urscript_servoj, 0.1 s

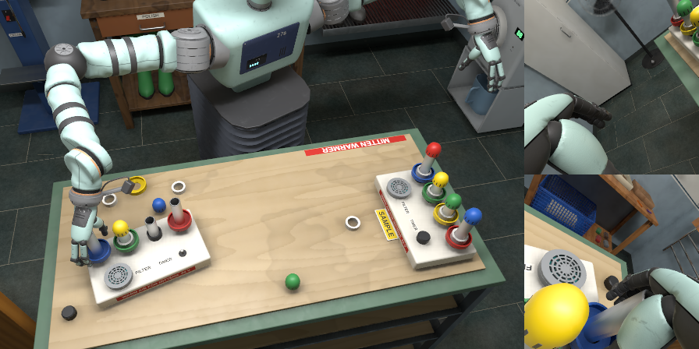R joints 118 123 -117 98 89 -67 75, 423 -644 947, 0 1 -100, 64 -77 0, 64, tips 12 1 104, 20 77 105, 6 78 106. L joints 98 95 -65 103 -116 84 -169, 553 358 1072, 0 0 -100, -100 0 0, 81, tips 13 10 103, 18 -89 104, 3 -90 105. Torso joints 173. Base. Camera 1020 -585 1806, -52 33 -79, 53 85 0
servoj([2.0660, 2.1390, -2.0348, 1.7149, 1.5537, -1.1641, 1.3105]) # right
rq_move(52) # right
set_thumb([0.012, 0.001, 0.104]) # right
set_index([0.020, 0.077, 0.105]) # right
set_middle([0.006, 0.078, 0.106]) # right
servoj([1.7024, 1.6561, -1.1356, 1.7978, -2.0259, 1.4616, -2.9509]) # left
rq_move(0) # left
set_thumb([0.013, 0.010, 0.103]) # left
set_index([0.018, -0.089, 0.104]) # left
set_middle([0.003, -0.090, 0.105]) # left
set_torso([0.173])
set_base([0.000, 0.000, 0.0000])

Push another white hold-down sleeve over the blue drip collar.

servoj([2.0683, 2.1410, -2.0198, 1.7131, 1.5660, -1.1824, 1.3063]) # right
rq_move(48) # right
set_thumb([0.013, 0.000, 0.104]) # right
set_base([0.000, 0.000, 0.0001])
